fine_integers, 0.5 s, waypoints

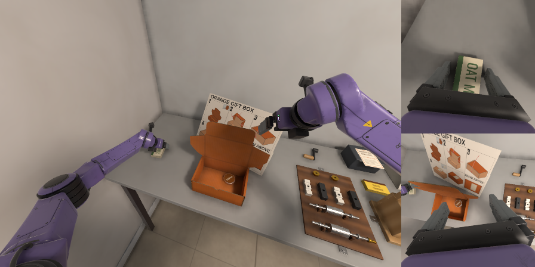R 556 -128 365, 56 13 -82, 22 -97 0, 94. L 705 397 20, 59 4 -81, 7 -100 0, 80. Base. Camera 132 19 683, 73 17 -66, 23 -97 0
55576,-12792,36544,-29172,-3332,-9166,9400,70478,39731,1983,-29675,-1021,-9662,8041,0,0,0

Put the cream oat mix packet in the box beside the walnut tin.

55588,-12786,36532,-29173,-3334,-9160,9400,70536,39671,1970,-29658,-1019,-9681,1521,-8,0,-2
